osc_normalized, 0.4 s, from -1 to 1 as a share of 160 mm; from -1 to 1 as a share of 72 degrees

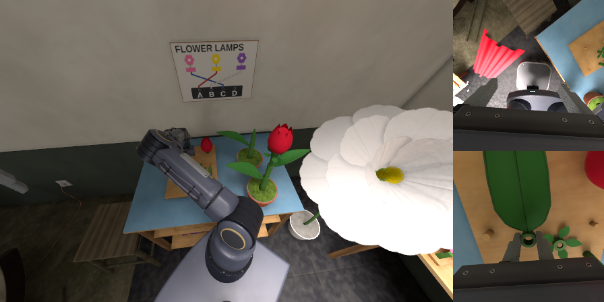R 544 -402 57, 0 0 -100, -76 -65 0, 26. L 432 109 537, 0 0 -100, 0 -100 0, 110. Base. Head -55 48. Camera 19 -65 804, 38 -55 -75, -82 -57 0

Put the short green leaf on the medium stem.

[-0.047, -0.102, 0.429, 0.000, 0.000, -0.155, 0.68, 0.000, 0.000, 0.000, 0.000, 0.000, 0.000, -1.00, 0.000, 0.000, 0.000, 0.000, 0.000]
